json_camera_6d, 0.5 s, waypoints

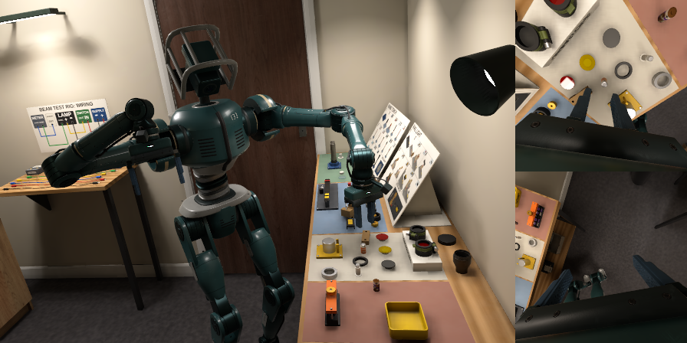R -266 37 1079, 24 97 7, -91 25 -33, 110. L 336 156 1241, 14 93 34, -91 26 -34, 36. Base. Camera 723, -14 -93 -34
{"right": {"position": [-0.266, 0.037, 1.079], "rotation": [0.337, -0.014, -0.941, -0.910, 0.253, -0.330], "gripper": 0.110}, "left": {"position": [0.336, 0.156, 1.241], "rotation": [0.402, 0.258, -0.878, -0.905, 0.257, -0.339], "gripper": 0.036}, "base": [0.000, 0.000, 0.000]}

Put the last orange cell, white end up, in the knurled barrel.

{"right": {"position": [-0.264, 0.036, 1.078], "rotation": [0.338, -0.013, -0.941, -0.910, 0.251, -0.330], "gripper": 0.110}, "left": {"position": [0.337, 0.156, 1.241], "rotation": [0.408, 0.257, -0.876, -0.903, 0.255, -0.346], "gripper": 0.036}, "base": [-0.001, 0.001, -0.030]}
